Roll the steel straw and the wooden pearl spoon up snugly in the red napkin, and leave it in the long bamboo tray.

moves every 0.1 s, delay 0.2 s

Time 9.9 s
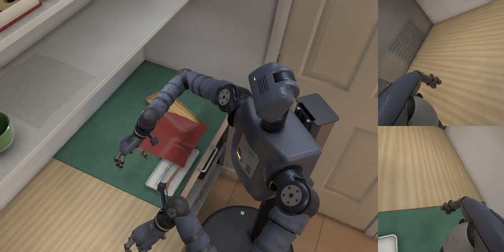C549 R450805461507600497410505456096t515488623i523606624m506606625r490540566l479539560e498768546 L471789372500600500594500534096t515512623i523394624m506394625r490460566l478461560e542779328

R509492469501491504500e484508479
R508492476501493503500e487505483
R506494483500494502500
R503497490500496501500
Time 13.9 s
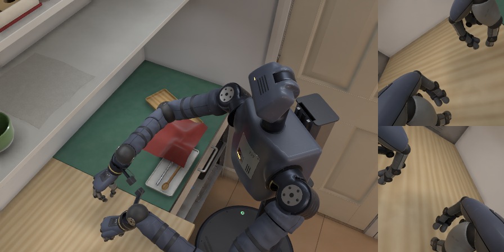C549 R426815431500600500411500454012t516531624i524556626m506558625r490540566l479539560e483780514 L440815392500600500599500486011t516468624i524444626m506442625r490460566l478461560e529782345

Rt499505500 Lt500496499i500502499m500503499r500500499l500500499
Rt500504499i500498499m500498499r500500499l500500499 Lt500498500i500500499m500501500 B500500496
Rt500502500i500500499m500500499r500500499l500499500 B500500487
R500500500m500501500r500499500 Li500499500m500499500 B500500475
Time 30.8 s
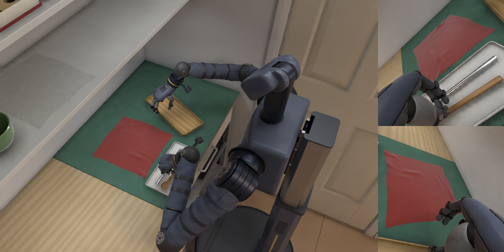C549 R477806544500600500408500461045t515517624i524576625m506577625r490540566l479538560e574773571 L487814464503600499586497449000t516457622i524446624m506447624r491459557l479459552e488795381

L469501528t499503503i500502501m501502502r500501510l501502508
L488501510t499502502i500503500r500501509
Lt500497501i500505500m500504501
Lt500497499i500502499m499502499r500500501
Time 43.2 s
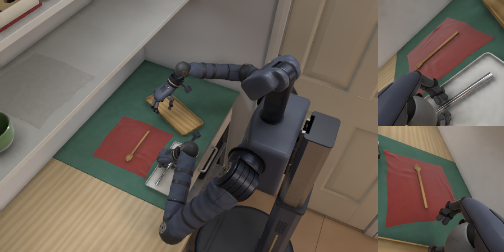C549 R477806544500600500408500461045t515517624i524576625m506577625r490540566l479538560e574773571 L485826476499600500588501452017t515470624i524438625m506438625r490459566l478461560e492800388

Lt500495500i500505500m500505500
Lt500494500i500505500m500505500
Lt500494500i500505500m500505500
Lt500492499i500505500m500503500
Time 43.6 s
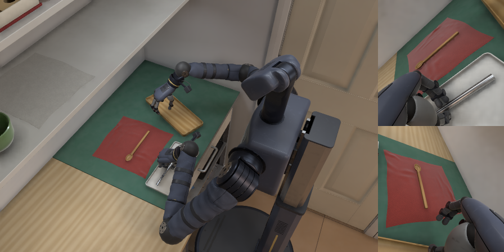C549 R477806544500600500408500461045t515517624i524576625m506577625r490540566l479538560e574773571 L485825476499600500588501452011t515470625i524443625m506444625r490459566l478461560e492800388

Lt500494498i499501499m500501499
Lt501489497i499502499m500503498r500500498l500500498
Lt501488496i499503498m500504497r500500497l501500497
Lt501487497
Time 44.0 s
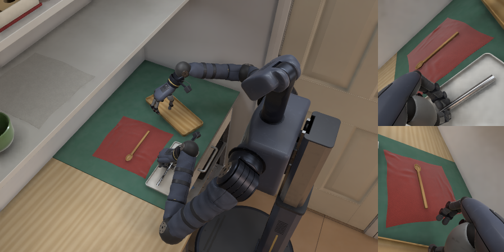C549 R477806544500600500408500461045t515517624i524576625m506577625r490540566l479538560e574773571 L485825476499600500588501452008t515469625i524446626m506446626r490459566l478461560e492800388

Lt501488497i499504498r500500497l501499497
Lm499505498r500500497
Ll500500498
Lr500500497l500500498
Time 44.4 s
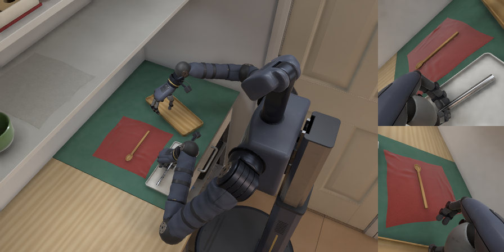C549 R477806544500600500408500461045t515517624i524576625m506577625r490540566l479538560e574773571 L485825476499600500588501452007t515467625i524446625m507446625r490459562l479460556e492800388

L499502499
L499497499r500499497l500499498
L499490500e495496503
L498478502e491493509
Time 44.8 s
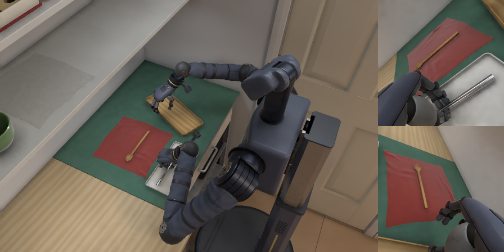C549 R477806544500600500408500461045t515517624i524576625m506577625r490540566l479538560e574773571 L485825476499600500588501452006t515467625i524446625m506446625r490459559l479460553e492800388

L495471505i499505499r500499498l500499498e489492514
L482477516e488491521
L469489528500499500500e488491526
L461498535e489490528
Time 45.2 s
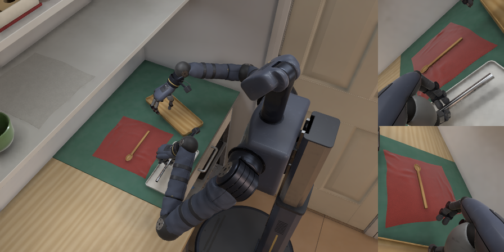C549 R477806544500600500408500461045t515517624i524576625m506577625r490540566l479538560e574773571 L483816478499600500588501452006t515467625i524445626m506446625r490458557l478459551e487797394

L459501537500499500500e490489528
L459503536
L461505534501499500500
L472514525
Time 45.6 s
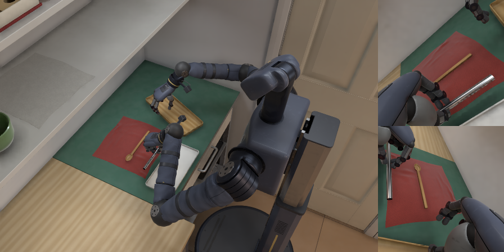C549 R477806544500600500408500461045t515517624i524576625m506577625r490540566l479538560e574773571 L466815493500600500589500454006t515467625i524445626m506446625r490458556l478458551e483792406

L484523514501499501500
L493524505
L499518501
L500509500
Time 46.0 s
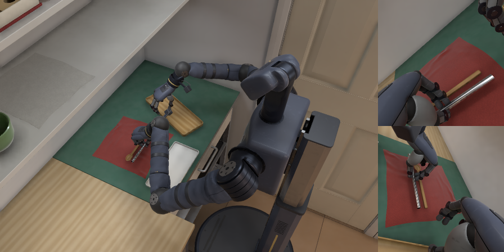C549 R477806544500600500408500461045t515517624i524576625m506577625r490540566l479538560e574773571 L455822502500600500589500455006t515467625i524445626m506446625r490458556l478458551e484792412

hold
L500501499
hold
hold
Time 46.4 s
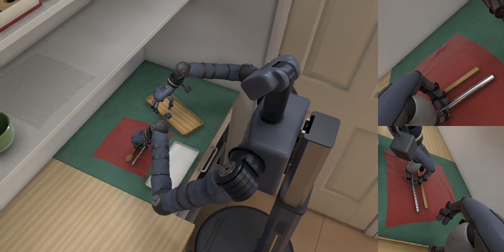C549 R477806544500600500408500461045t515517624i524576625m506577625r490540566l479538560e574773571 L455826503499600501589501455006t515467625i524445626m506446625r490458556l478458551e484793411

hold
Lt500495499i500503499m500503499
Lt501500500i500501500m500501500
Lt500501500i500498500m500498500
Lt500502500i500497500m500497500
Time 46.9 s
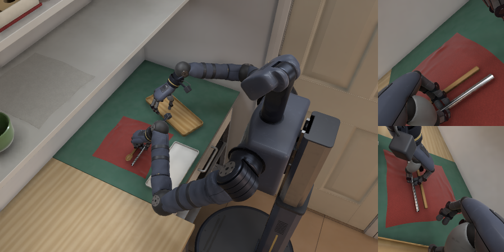C549 R477806544500600500408500461045t515517624i524576625m506577625r490540566l479538560e574773571 L455826502499600501589501455007t515467625i524446626m506446626r490458556l478458551e484793411

Lt500503500i500495500m500496500
Lt500505500i500492500m500492500r500501502l500501501
Lt500501500r500502506l501502505
Lt500499499r500501505l500501504
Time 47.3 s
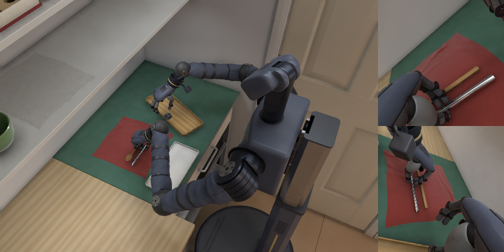C549 R477806544500600500408500461045t515517624i524576625m506577625r490540566l479538560e574773571 L455826502499600501589501455014t515470625i524442626m506442626r490458556l478458551e484793411

Li500499500m500499500l501502504
Lr500500502l500501504
Ll500501504
Lr500500502
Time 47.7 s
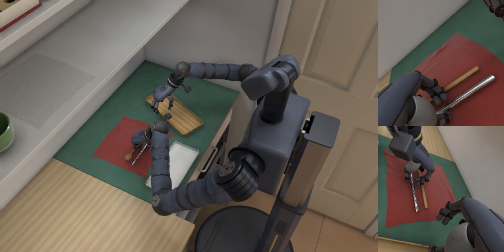C549 R477806544500600500408500461045t515517624i524576625m506577625r490540566l479538560e574773571 L455826502499600501589501455019t515470624i524436626m506437626r490459561l479461556e484793411

R500501497500503500500 L501496500r500500502
R499504491500507500500 L501490500
R498508483500513500500 L500484496500501500500r500500502
R498512475500519500500 L499480488500502500500e491492490
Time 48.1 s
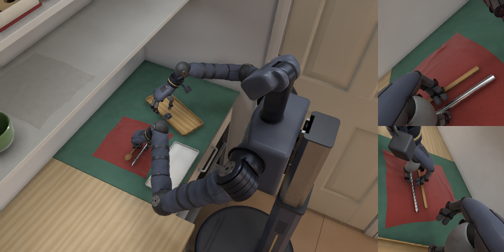C549 R477806543500600500407500464045t515517624i524576625m506577625r490540566l479538560e574773571 L455825502499600501589501455019t515470624i524436626m506437626r491460564l478461559e484792412

R498514470500523500500 L499484477500503500500
R497515468500524500500 L500494467499505499500
R496515469500524500500 L500502462499506499500
R496515469500524500500 L499503462500506499500
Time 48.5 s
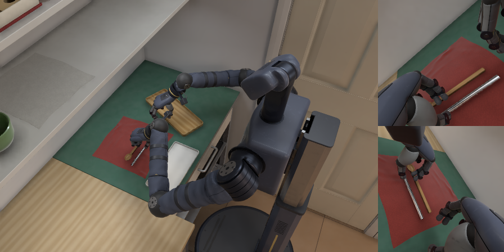C549 R476812532500600499400500493045t515517624i524576625m506577625r490540566l479538560e571781565 L455818495499600500588501452019t515470624i524436626m506437626r491460565l478461559e481791402

R497512474500522500500 L499503469500506499500
R498509480501516500500 L499502478500504500500
R499505488501509500500 L500501488500502500500
R500503496500504500500 L501500495
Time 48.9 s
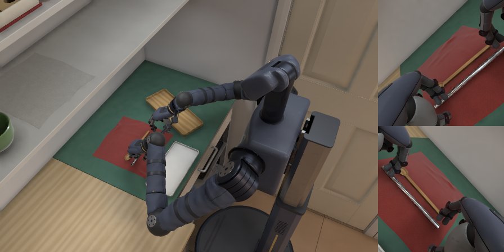C549 R475818519500600499404500526045t515517624i524576625m506577625r490540566l479538560e564789555 L455819480500600500583500444019t515470624i524436626m506437626r491460565l478461559e482790387

hold
hold
hold
R501503500501500501500 L501504500501500501500t500508500i500492499m500491499
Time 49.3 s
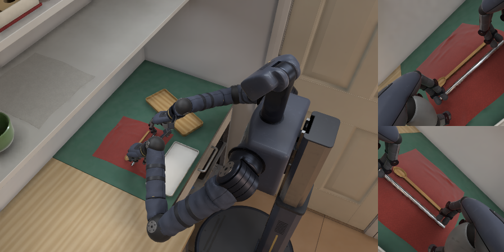C549 R474819517500600499405500532045t515517624i524576625m506577625r490540566l479538560e563790554 L455819478500600500582500443019t515470624i524436626m506437626r491460565l478461559e482790385

R502507499501500503500 L502508499501500502500t500512500i500487499m500487499
R502510499501500504500 L503510498502500503500t500511500i500489500m500489500
R501511500501500503500 L503511498502500503500
R501511500501500502500 L502511499501500502500
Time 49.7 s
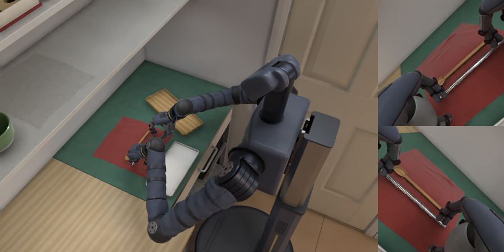C549 R475821517497600500405497532045t515517624i524576625m506577625r490540566l479538560e565791554 L455821478498600501582502443037t515479624i524427625m506427625r491460565l478461559e484792384

R501509500 L501509500501500501500
R501507499 L500507500
R500506500 L500506500e499499498
hold
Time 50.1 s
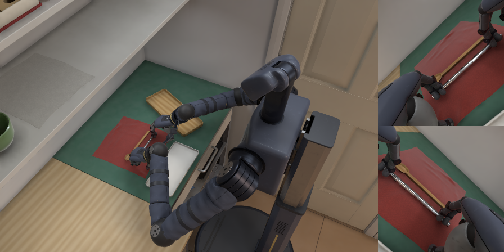C549 R475825517495600502405494532045t515517624i524576625m506577625r490540566l479538560e567793553 L456826478495600503582506443044t515483624i524424626m506424625r491460565l478461559e486793382

hold
R499501500
hold
Rt500504500i500496500m500496500 Lt500496500i500505500m500504500
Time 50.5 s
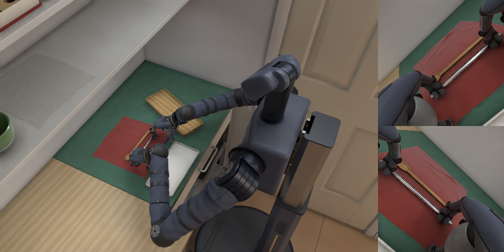C549 R475826517495600502405494532045t515517624i524576625m506577625r490540566l479538560e568793553 L456826478495600504582506443044t515483624i524424626m506424625r491460565l478461559e485792382

Rt500505500i500495500m500495500 Lt500495500m500505500
R499501501m500495500 L499503500i500506500m500505500
R498501501t500504500i500496500m500495500 L498503501i500506500m500505500
R497501501t500504500i500496500m500495500 Lt501495500i500506500m500505500
Rt500505500i500496500m500495500 L498503501t501499500i500506500m500505500
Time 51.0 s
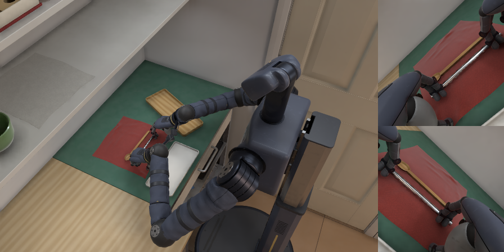C549 R475826517495600502405494532037t515520624i524572625m506571625r490540566l479538560e567793553 L456826478496600504582506443037t515482624i524430626m506429625r491460565l478461559e485792382

R498501501t500505500i500496500m500495500 L497503501i500506500m500505500
R498501501t500506500i500496500m500495500 Li500506500m500505500
R497501501t500506500i500496500m500495500 L498503501i500506500m500505500
Rt500506500i500496500m500495500 L498503501i500506500m500505500
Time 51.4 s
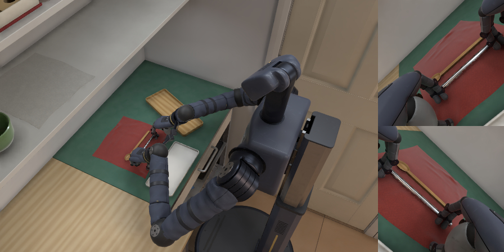C549 R475826517495600502405494532028t515523625i524567625m506565625r490540566l479538560e567793553 L455826478496600503582506443033t515484625i524437626m506436625r491460565l478461559e485792382

R498501501t500507500i500496500m500495500 L498503501t500497500i500506500m500505500
R498501501t500507499i500495500m500495500 L498503501i500506500m500505500
R498501501t500507499i500495500m500495500 L497504502i500507500m500505500
R498501501t500507499i500495500m500495500 Li500507499m500505500
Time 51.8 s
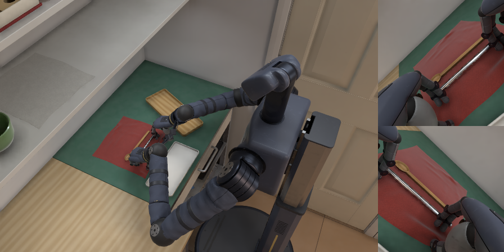C549 R474826518495600502405494532017t515528625i524562625m506559625r490540566l479538560e567793553 L455826478496600503582505443027t515485625i524445626m506442626r491460565l478461559e485792383

R497501500i500495500m500495500 L498503501i499506499m500505500
R497501500t500504500i500495500m500494500 L498503500500500501500m500506500
R498501501t500504500i500495500m500494500 L497503501m500506500
R499502501t500504500i500495499m500494499 Lt501489499m500501499
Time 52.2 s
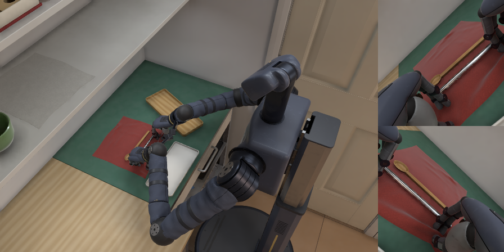C549 R473827518495600502405494532004t515535624i524556626m506553626r490540566l479538560e566793552 L455826479496600503582505443022t514487625i524452625m506448626r491460565l478461559e485792383

R498503501t500506500i500494499 L498503501t501481498i499504499m500503497r500500499l501499499
Rt500505500i500495499 Lt502473495i497508497m499507495r500500497l501499497
Rt500502499 Lt503471492i496511495m499510494
Rt501514496i498497499m499494497r500500499l500501499 Lt502480494m499510496r499500497
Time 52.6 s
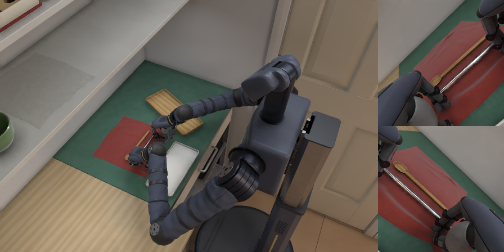C549 R472826518494600502405494532000t515536626i524549625m507549626r490540566l479538560e566793552 L454826479495600503582506443008t515476624i523455624m506453624r491460565l479461559e485792384

Rt502523491i497494497m498490494r500500497l501500498 L499501500t502482494r499500497l500500498
Rt503530488i496491496m498487493l501500497 Lt502481494l500500498
Rr500500497l501501497 Lt502480493i496508496r500499497l500499498
Ri498490495r500500497l501500497 Lr500499497l501499498
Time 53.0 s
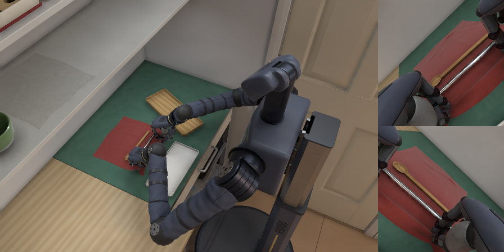C549 R472827518495600501405494532000t514537625i523548625m505548625r490540564l479539558e566793552 L454827479495600504582506443000t516468623i524456623m505459622r490460561l479460555e485792384

Rr500500497l501500498 Li496508496l500499498
R499500502500500499500r500500497l500500498 L498497501499500499500r500499498l500499498
R497493503499500497500t503527489i496491496r500500497l500500498 L496490501498500497500r500499498l500499498
R493486505499500496500i496491496l500500498 L490483504497500496500t502480494
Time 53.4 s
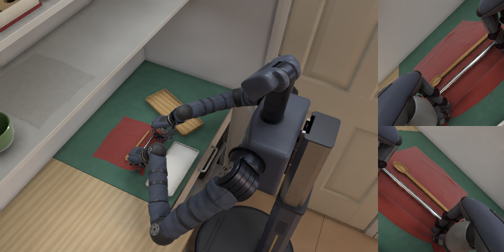C549 R472827518495600502405495532000t515538625i524548624m506548626r490540561l479539555e566793552 L454827479495600503582506443000t515468623i522456623m505459622r490459558l478459553e484792384

R488482508499500496500r500501498l500501498 L483480508498500497500t502481494r500499499
R482486511498500493500 L477483511496500495500
R478494512496500487500t502525489 L472492513492500490500
R477502513494500481500r500501499l500501499 L470501515490500485500
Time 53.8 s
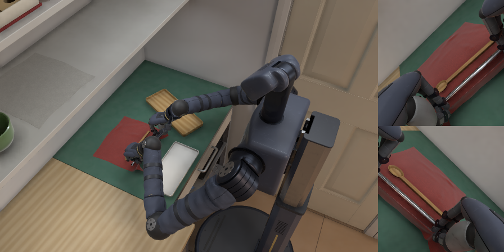C549 R469821520501600500405501532000t516539625i524549625m506548626r490540558l479540552e558789552 L449820481501600500582499443000t515468623i521455624m505459622r490458556l478458551e479788391

R478508512493500478500 L473509514488500482500
R482510509493500480500r499501499l500501499 L479512510488500483500
R488508506495500485500r499501499 L485511507489500486500
R494505504497500491500 L491507504493500491500
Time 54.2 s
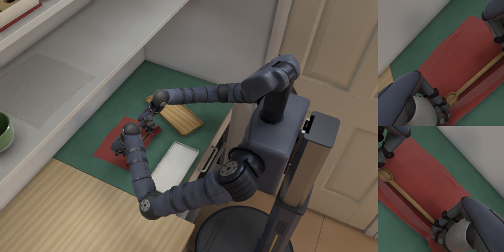C549 R460822525529595490410531530000t516540625i525549625m506547626r490541557l478541551e542781546 L438821487524596484579471446000t515467623i521455624m505459622r490457556l478458551e474780409

Rr500502499
hold
hold
L500501499
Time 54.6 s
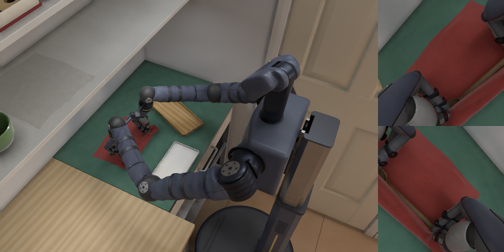C549 R458824526540591486414543529000t516540625i525549625m506547626r490543556l478542551e537778543 L435823488535590476574457448000t515467623i521455624m505459622r490457556l478458551e473776416

R500501501
hold
hold
hold
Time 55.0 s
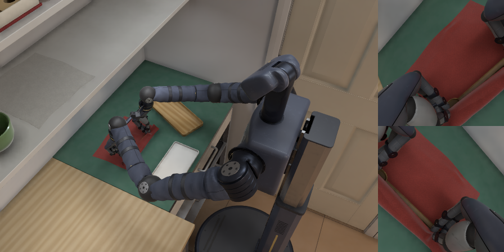C549 R458824526540591486414542529000t516540625i525549625m506547626r490543556l478542551e537778543 L435823488535591476575458448000t515467623i521455624m505459622r490457556l478458551e473777416

hold
hold
hold
hold
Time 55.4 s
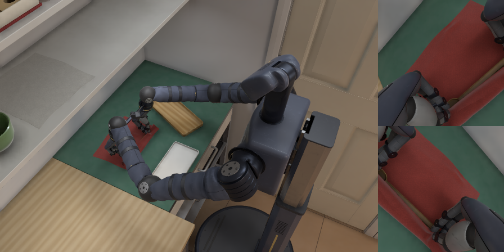C549 R458824526540591486414542529000t516540625i525549625m506547626r490543556l478542551e537778543 L435823488535591476575458448000t515467623i521455624m505459622r490457556l478458551e473777416

hold
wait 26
R497500502 L497501501
R494500503 L495501503
R492500504 L494502504
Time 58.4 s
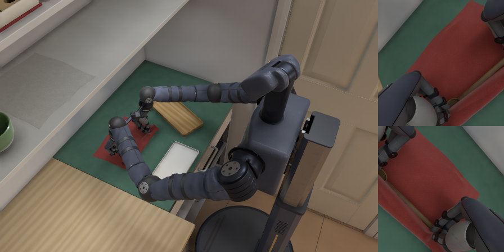C549 R457824526540591486414542529000t516540625i525549625m506547626r490543556l478542551e537778543 L435823488535591476575458448000t515467623i521455624m505459622r490457556l478458551e473776416

R492500504 L494502504
R493500503 L494501504
R494500502 L495501504
R496500502 L497501502
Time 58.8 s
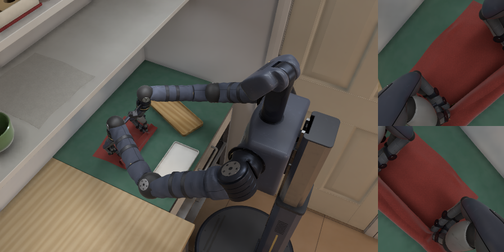C549 R454824527540591486414542529000t516540625i525549625m506547626r490543556l478542551e534776541 L432824490535591476575458448000t515467623i521455624m505459622r490457556l478458551e473775420

hold
hold
hold
hold
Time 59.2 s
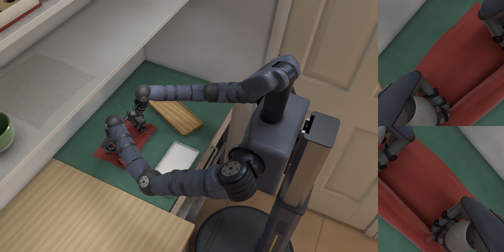C549 R453824528540591487414542529000t516540625i525549625m506547626r490543556l478542551e533775540 L431824491535591476575458448000t515467623i521455624m505459622r490457556l478458551e473774421

hold
hold
hold
hold
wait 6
